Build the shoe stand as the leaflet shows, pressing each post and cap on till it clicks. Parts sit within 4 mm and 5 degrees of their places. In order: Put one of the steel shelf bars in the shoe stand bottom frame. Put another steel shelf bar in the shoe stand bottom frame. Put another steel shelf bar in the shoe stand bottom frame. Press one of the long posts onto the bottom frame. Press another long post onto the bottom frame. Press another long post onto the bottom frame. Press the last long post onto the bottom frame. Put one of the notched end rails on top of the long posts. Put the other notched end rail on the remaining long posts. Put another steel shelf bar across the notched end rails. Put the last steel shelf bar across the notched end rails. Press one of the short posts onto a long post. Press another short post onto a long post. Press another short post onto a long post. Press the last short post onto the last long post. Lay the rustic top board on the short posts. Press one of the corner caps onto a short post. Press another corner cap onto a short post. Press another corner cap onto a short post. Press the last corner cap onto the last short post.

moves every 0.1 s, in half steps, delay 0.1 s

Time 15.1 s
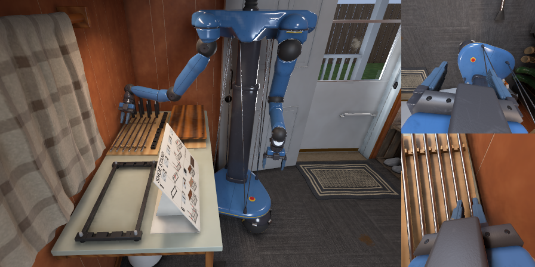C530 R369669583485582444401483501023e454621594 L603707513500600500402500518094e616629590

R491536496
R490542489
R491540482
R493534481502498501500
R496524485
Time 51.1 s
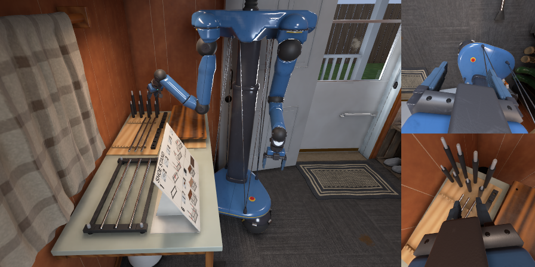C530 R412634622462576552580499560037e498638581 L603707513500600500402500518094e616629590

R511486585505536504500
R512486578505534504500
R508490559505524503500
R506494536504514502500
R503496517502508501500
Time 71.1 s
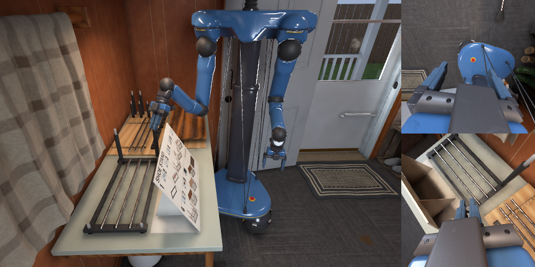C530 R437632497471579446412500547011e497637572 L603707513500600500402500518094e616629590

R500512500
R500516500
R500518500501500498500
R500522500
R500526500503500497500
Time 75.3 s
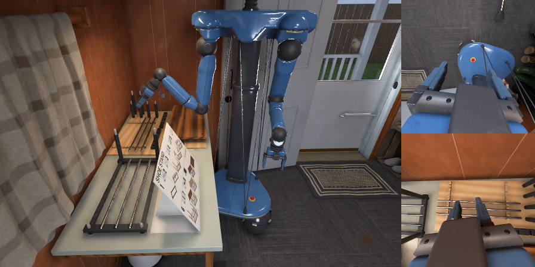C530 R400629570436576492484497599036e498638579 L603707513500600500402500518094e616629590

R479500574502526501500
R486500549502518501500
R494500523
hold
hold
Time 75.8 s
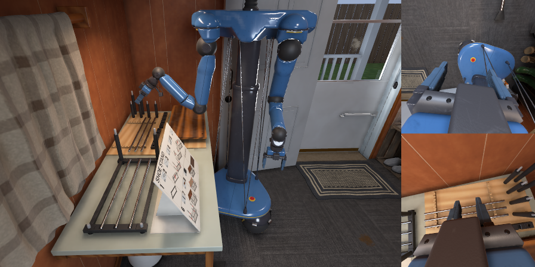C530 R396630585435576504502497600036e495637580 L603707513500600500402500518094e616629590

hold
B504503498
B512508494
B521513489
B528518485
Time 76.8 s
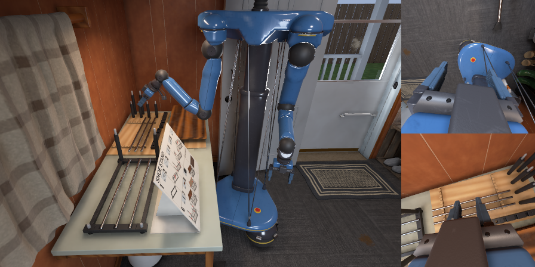C530 R405629572435576510511497599036e502637561 L604707482500600500403500526094e623629561

B537524481
B533521483
B527517485
B520513489
B512508494
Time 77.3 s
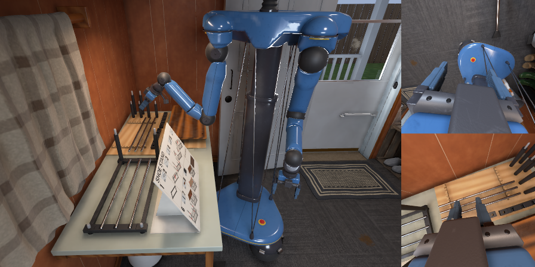C530 R410629560436576514518496598036e506637543 L603707458500600501405500533094e628629534

hold
hold
hold
hold
R501500498
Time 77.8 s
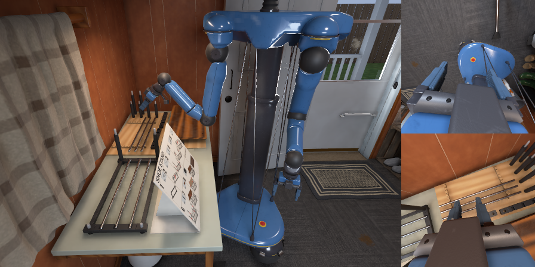C530 R410630561436576514519497598036e507637540 L603706457500600500406500533094e628629530

hold
hold
hold
hold
R493500523500508500500
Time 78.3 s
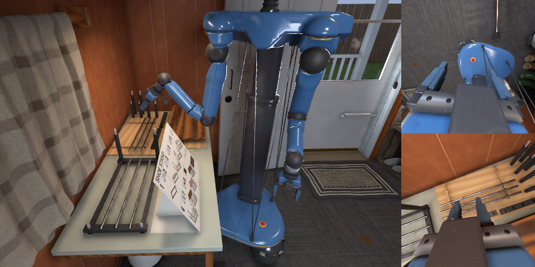C530 R410630560436576515519497598036e507637540 L603707456500600500406500533094e628629530

R487500546500516500500
R479500569499524502500
R473500588501532502500
R472500600501536502500
R471498602501536502500
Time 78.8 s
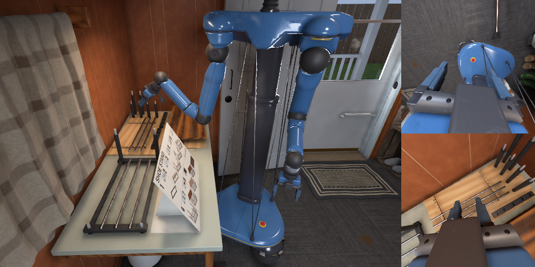C530 R405630577440575528539497592036e501636543 L603707456500600500406500533094e628629530

R471498602501536502500
R472498600501538502500
R472500600501538502500
R472500600501536502500
R472500600501536502500
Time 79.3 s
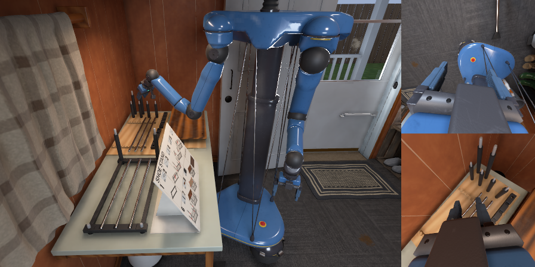C530 R397630605452574547568498573036e487632551 L603707456500600500406500533094e628629530

R472498600501536502500
R474498601501536502500
R474498599501536502500
R475498595501536502500
R476500587501534502500
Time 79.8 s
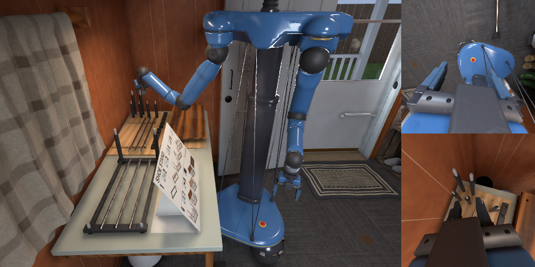C530 R389630633470573562589499545036e472622562 L603707456500600500406500533094e628629530

R482500565501524502500
R489498540501514502500
R495498519499508502500
R497498510500504500500
R499500504500502500500
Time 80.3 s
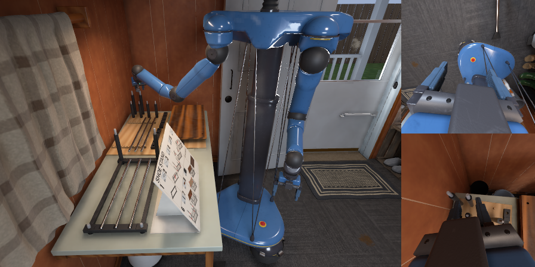C530 R385630646480572566596500529036e463613570 L603707456500600500406500533094e628629530

hold
R500498500
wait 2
R495516511
R491532524
R489538532
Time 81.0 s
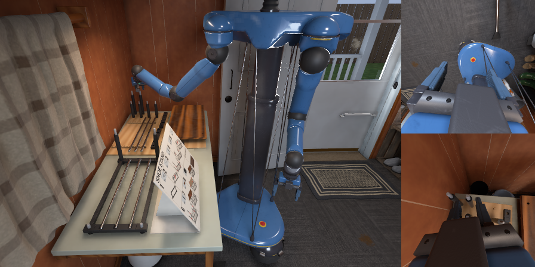C530 R385631648480572566596500529036e462612570 L603707456500600500406500533094e628629530

R489540532
R490534528
R493524523
R497512512
hold
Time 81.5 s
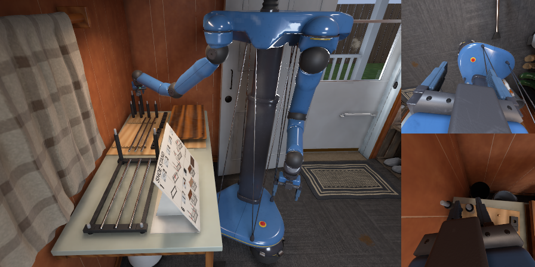C530 R382641656480572566596500529036e460608574 L603707456500600500406500533094e628629530

hold
R500500500502500501464
hold
R500500500500500500500
hold
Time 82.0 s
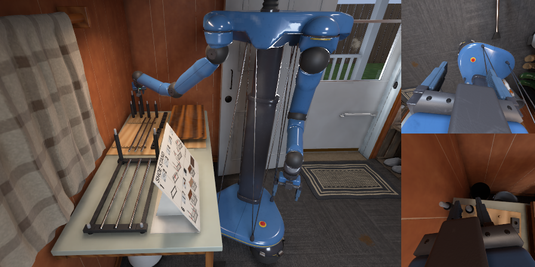C530 R382642656480572567596500529033e460608574 L603707456500600500406500533094e628629530

hold
hold
hold
hold
R500478500
R502454499
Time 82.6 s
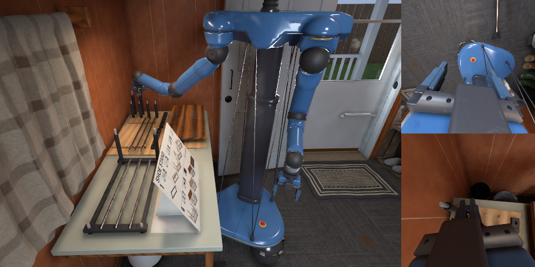C530 R382641656480572567596500529011e460608575 L603707456500600500406500533094e628629530

R507434491500496500500
R513420485500490500500
R520408481500486500500
R524404474501482498500
R525412455501480498500
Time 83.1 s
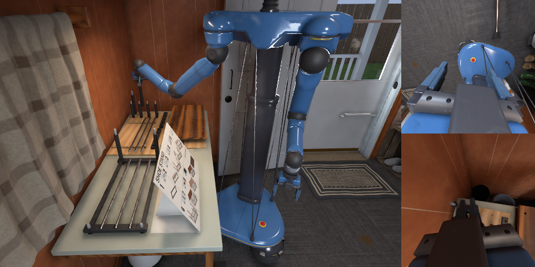C530 R385620653474572565593500537011e461609575 L603707456500600500406500533094e628629530

R524426436500478500500
R519448416500478500500
R517466403502478501500
R513480394502476501500
R512488391502478501500
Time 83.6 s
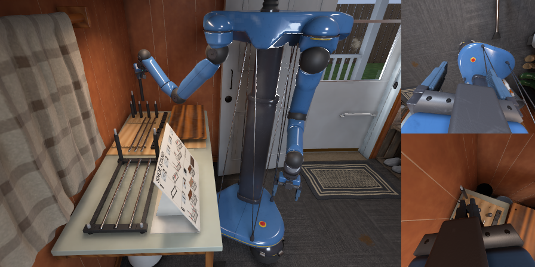C530 R391604631461571558583500556011e465615569 L603707456500600500406500533094e628629530

R512492391499478502500
R512496391499478502500
R510498391501480502500
R510500391501480502500
R510502391500478500500
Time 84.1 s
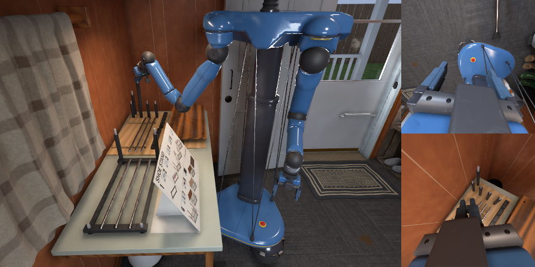C530 R394602601448569550570501572011e471623556 L603707456500600500406500533094e628629530

R508504390500478500500
R508506390501480502500
R509508388501480502500
R510508391499480502500
R510508391499480502500
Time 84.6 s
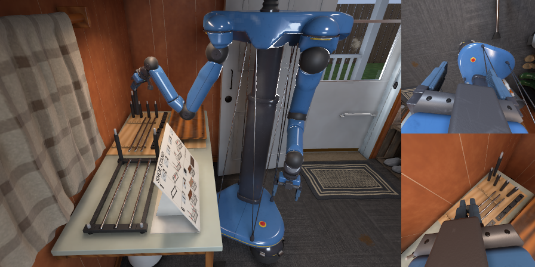C530 R397604570438568539554501584011e478629543 L603707456500600500406500533094e628629530

R508508390501480502500
R508508390501480502500
R508508390499480502500
R509510393500482500500
R509510393501482502500
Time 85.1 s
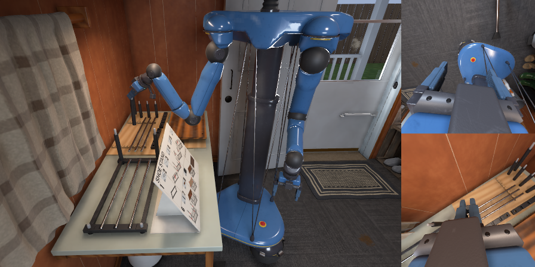C530 R400606540431567528538501593011e486632533 L603707456500600500406500533094e628629530

R508512392501480502500
R508512390499480502500
R508510390499480502500
R508510392500480500500
R508510392500480500500
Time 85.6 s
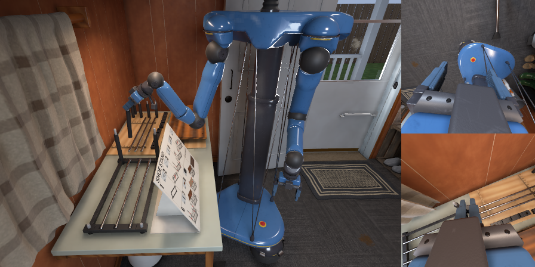C530 R403609509425565515520500598011e491633525 L603707456500600500406500533094e628629530

R506510391499480502500
R506510391501480502500
R506510390502480501500
R506510390500480500500
R506510391500480500500
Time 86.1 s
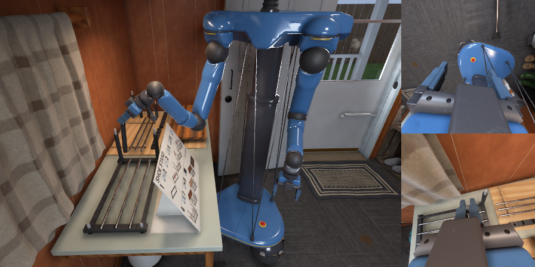C530 R405613478423564502502499600011e492632516 L603707456500600500406500533094e628629530

R504512391500480500500
R502512390500480500500
R502512390500480500500
R501512392500478500500
R499512392500478500500
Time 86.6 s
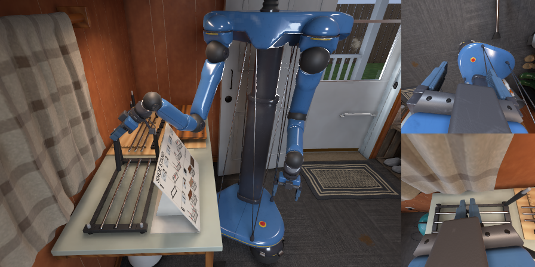C530 R406616447424564488483498598011e491628505 L603707456500600500406500533094e628629530

R495512393501480498500
R491512392501480498500
R487514392501480496500
R479518397502480494500
R470518400500480492500
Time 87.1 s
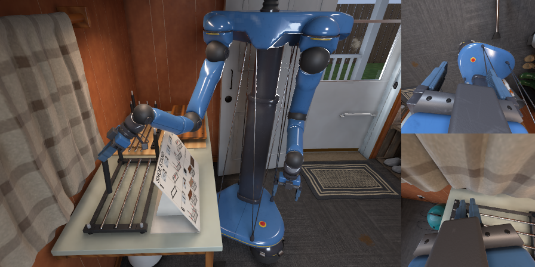C530 R404620417429566475464498593011e486619492 L603707456500600500406500533094e628629530

R461520402500480492500
R459522410500480492500
R462524421502482492500
R475526449502490494500
R487526480499496498500
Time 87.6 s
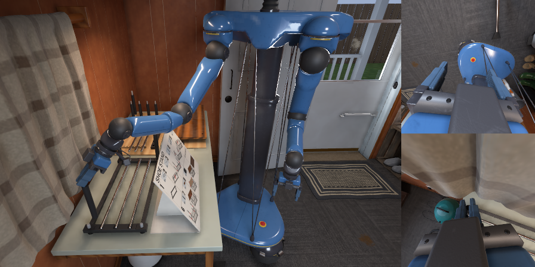C530 R395627391440572465449499586011e476601478 L603707456500600500406500533094e628629530

R495518496
R498508501500498500500
hold
R498500501
hold
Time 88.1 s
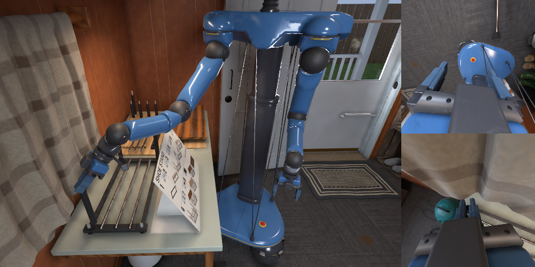C530 R394631390441572463447500585011e475599476 L603707456500600500406500533094e628629530

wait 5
R499498502
hold
hold
hold
R496498499
R490496497
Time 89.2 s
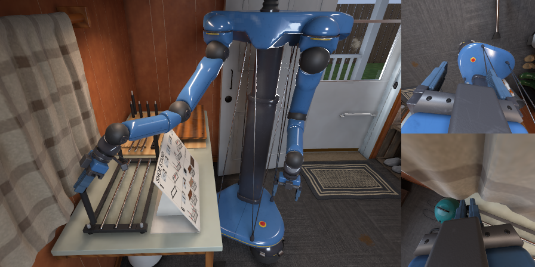C530 R394631390441572464447500585011e474599477 L603707456500600500406500533094e628629530

R488496497
R490498497
R494498498498500501500
R498498499
hold
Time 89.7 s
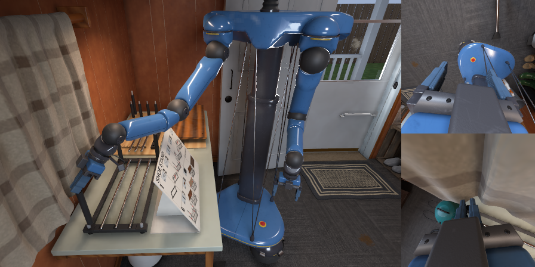C530 R391631389441571463447500585011e473596476 L603707456500600500406500533094e628629530

hold
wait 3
R494500500
R489500501
R489500501
R491500502
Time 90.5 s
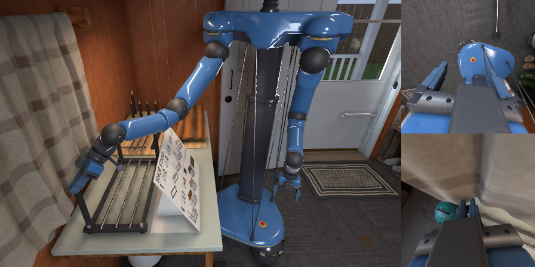C530 R390631389440571463447500585011e472595476 L603707456500600500406500533094e628629530

R494500500
hold
hold
R499498502502500501500
R499498502
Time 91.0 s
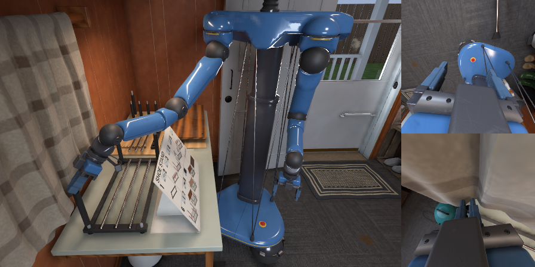C530 R389631389441571463447500585011e471594475 L603707456500600500406500533094e628629530

hold
hold
R502504501
R501510502498500499500
R501516502
R499516502
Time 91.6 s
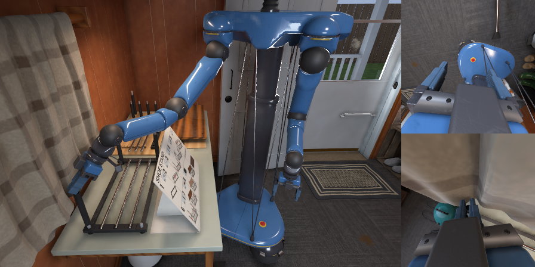C530 R389632390441571463447500585011e471595476 L603707456500600500406500533094e628629530

R499520502502500499500
R501526502
R503528505505502497500
R504534507508502494500
R504544509508500492500
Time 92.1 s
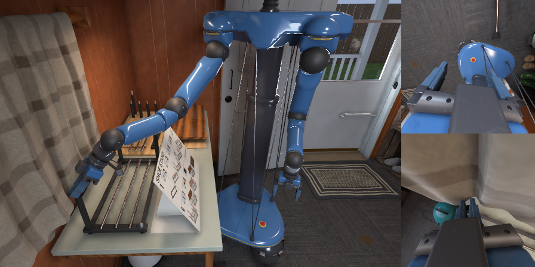C530 R389637390441572463448500585011e471594475 L603707456500600500406500533094e628629530

R505554512511500491500
R506554514
hold
hold
R503538511506500493500
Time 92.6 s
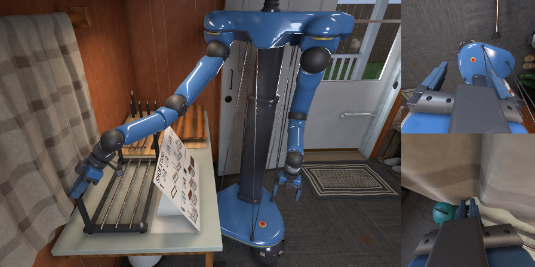C530 R389637389441572464447500585011e470592474 L603707457500600500406500533094e628629530

R502522509504500495500
R500508506502500499500
R501496504500500500500
R499492504
hold
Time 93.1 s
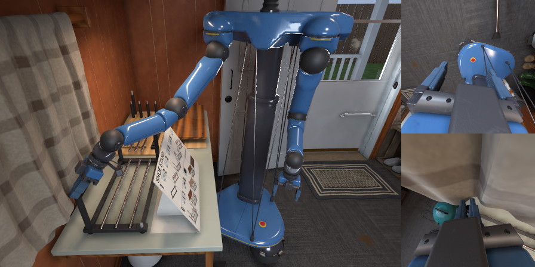C530 R389637389441572464447500585011e471594475 L603707456500600500406500533094e628629530

hold
R501496504498500501514
R501498504
hold
R502496507
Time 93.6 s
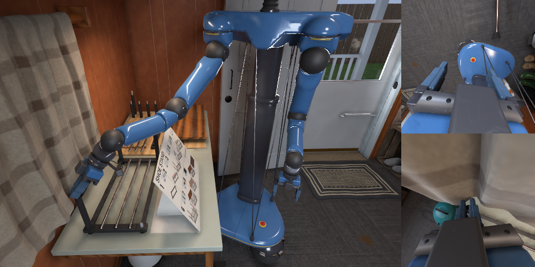C530 R389637389441572463447500585011e471594476 L603707456500600500406500533094e628629530

R512484510500500500500
R524470517
R539460538500504500500
R549460562500510500500
R550464581501516498500
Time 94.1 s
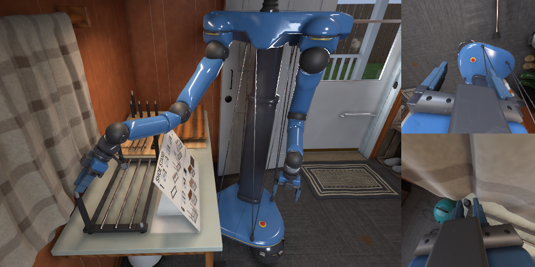C530 R394631395440572464448501586025e475603480 L603707456500600500406500533094e628629530

R547470590501518498512
R546474594501518498500
R544476595501520498500
R537480598501520498500
R528484601501520498500
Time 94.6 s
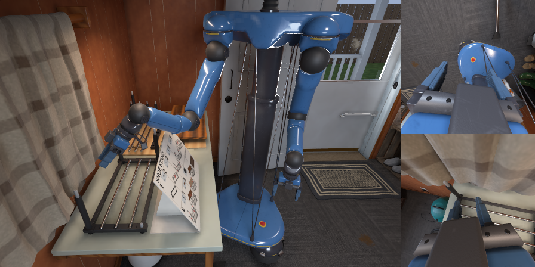C530 R407622419436572473463502593037e485619492 L603707456500600500406500533094e628629530

R518488607501522498500
R511492609501522498500
R505498609501520498500
R498500610500520500500
R492502610500520500500
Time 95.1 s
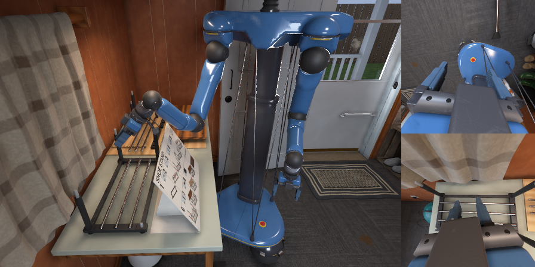C530 R412619449434573485481503598037e490627505 L603707456500600500406500533094e628629530

R490504609501520498500
R488504609501520498500
R484506608501520498500
R482508609502520499500
R480508609502520499500
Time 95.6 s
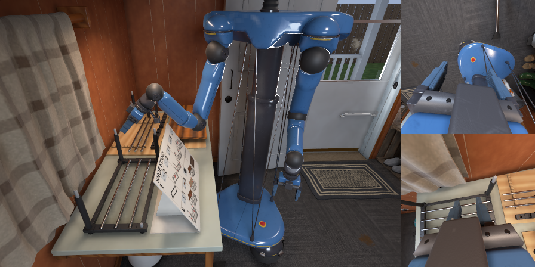C530 R409620479433574497499503600037e493632517 L603707456500600500406500533094e628629530

R478508606500520500500
R479508604500518500500
R479510604501518498500
R478508606500518500500
R478508606500518500500
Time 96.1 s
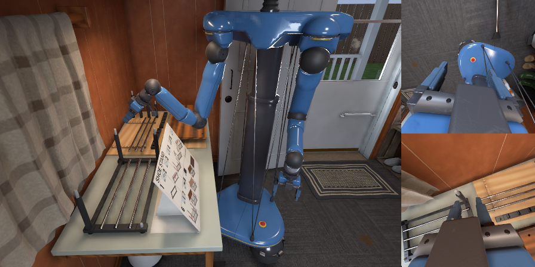C530 R403623509434575509517503599037e494634527 L603707456500600500406500533094e628629530

R478508606501520498500
R477506604501520498500
R477506604500518500500
R477506604500518500500
R479506604501518498500
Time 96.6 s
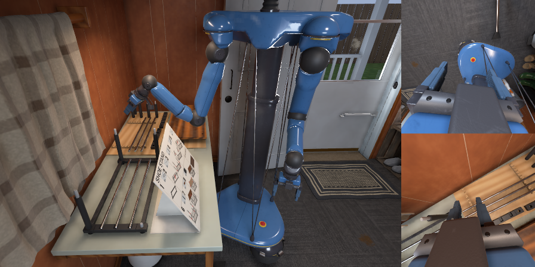C530 R396625538437575520534503594037e492634534 L603707456500600500406500533094e628629530

R479504604501518498500
R478504606501518498500
R477504604501518498500
R477504604500520500500
R479502604500520500500
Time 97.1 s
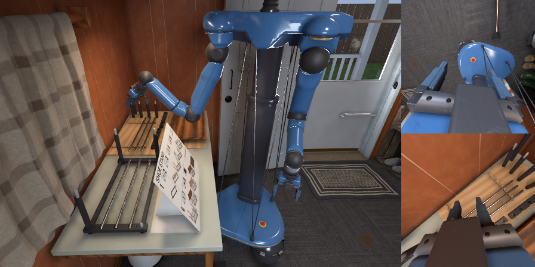C530 R389627568443577530550503587037e484632542 L603707456500600500406500533094e628629530

R479502604501518498500
R479502604501518498500
R479504604501518498500
R478502602501518498500
R478502602501518498500
